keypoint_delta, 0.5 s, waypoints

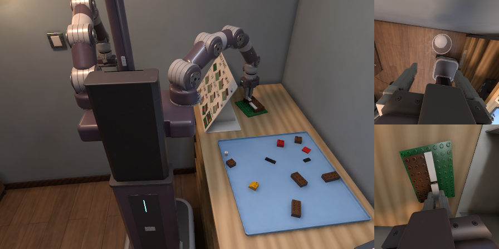R 320 824 1303, -1 100 2, -94 0 -34, 15. L -452 690 1332, 0 100 0, 100 0 3, 94. Base. Camera 886, -2 62 79, 100 4 0

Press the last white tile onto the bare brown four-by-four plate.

R502502498486500495514500505 L499500499501499501501500501 B501500500
